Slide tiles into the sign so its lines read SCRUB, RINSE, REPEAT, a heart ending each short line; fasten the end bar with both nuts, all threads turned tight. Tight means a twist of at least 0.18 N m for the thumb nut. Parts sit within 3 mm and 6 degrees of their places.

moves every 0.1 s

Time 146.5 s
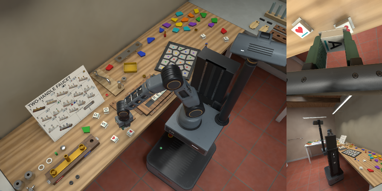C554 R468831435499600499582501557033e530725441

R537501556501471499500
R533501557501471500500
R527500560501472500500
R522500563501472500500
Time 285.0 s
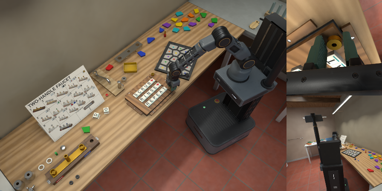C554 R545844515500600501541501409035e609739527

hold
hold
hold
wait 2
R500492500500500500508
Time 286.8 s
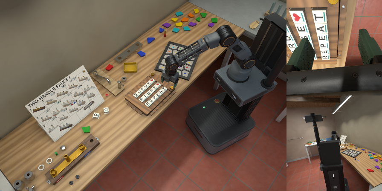C554 R537821507500600500584500446080e613735525

hold
hold
hold
hold
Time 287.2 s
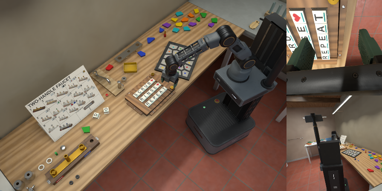C554 R537821507500600500584500446080e613735525

hold
hold
hold
hold
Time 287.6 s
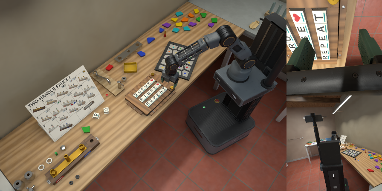C554 R537821507500600500584500446080e613735525

done
